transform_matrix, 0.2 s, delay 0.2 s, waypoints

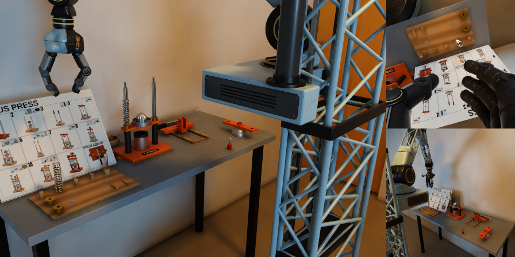R 584 411 341, 2 6 -100, 34 94 7, 40, tips 0 -33 176, 30 31 179, 0 31 178, -30 30 178. Base. Camera -520 963 629, 66 -67 -34, -71 -71 1
matrix: -0.939 0.343 0.024 0.584 0.343 0.937 0.063 0.411 -0.001 0.067 -0.998 0.341; gripper: 0.040; thumb: 0.000 -0.033 0.176; index: 0.030 0.031 0.179; middle: 0.000 0.031 0.178; ring: -0.030 0.030 0.178
base: 0.000 0.000 0.000

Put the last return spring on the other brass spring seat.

matrix: -0.938 0.343 0.053 0.570 0.347 0.934 0.091 0.468 -0.019 0.103 -0.994 0.271; thumb: 0.000 -0.032 0.176; index: 0.030 0.031 0.178
